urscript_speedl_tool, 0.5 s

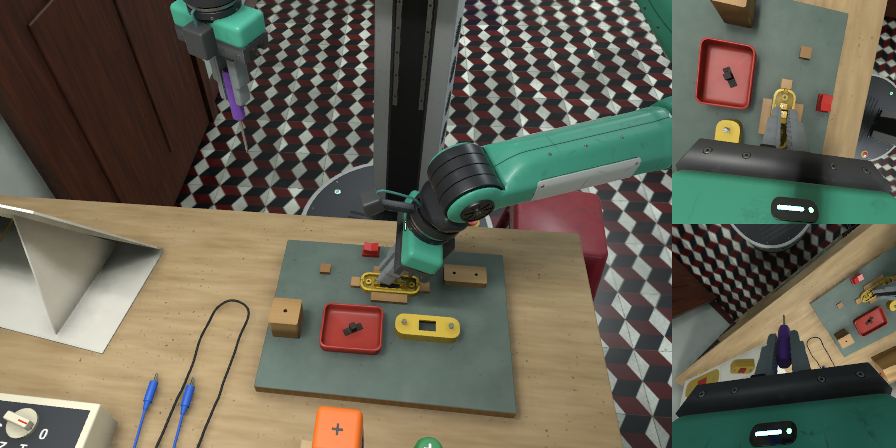R -157 437 605, 0 100 1, 83 0 -55, 16. L 47 646 450, -40 92 5, 13 0 99, 9. Camera 700, -3 77 64, 100 4 0

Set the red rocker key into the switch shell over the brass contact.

speedl(in_tool([0.000, 0.000, 0.000, 0.00, 0.00, 0.00]), a=5) # right
rq_move(254) # right
speedl(in_tool([0.000, -0.002, 0.002, 0.01, 0.13, 0.01]), a=5) # left
rq_move(254) # left
